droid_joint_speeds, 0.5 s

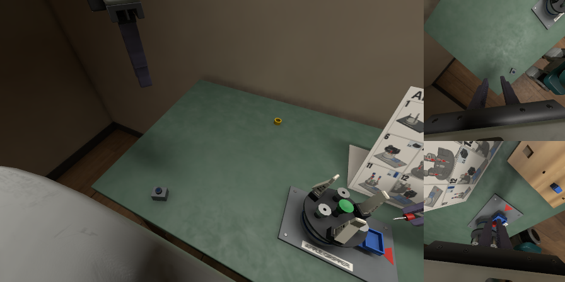R joints 95 57 -104 80 -57 86 80, 453 -290 113, -24 42 -88, -87 -50 1, 12. L joints 121 63 -93 103 -70 111 6, 400 329 307, 0 0 -100, -61 -79 0, 36. Torso joints 396. Base. Camera 140 35 512, 59 29 -76, 44 -90 0

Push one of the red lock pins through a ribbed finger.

[-0.29, -0.21, 0.09, -0.42, 0.42, 0.12, -0.26, 1.00, 0.00, 0.00, 0.00, 0.00, 0.00, 0.00, 0.00, 0.72, 0.000, 0.000, 0.000, 0.000]
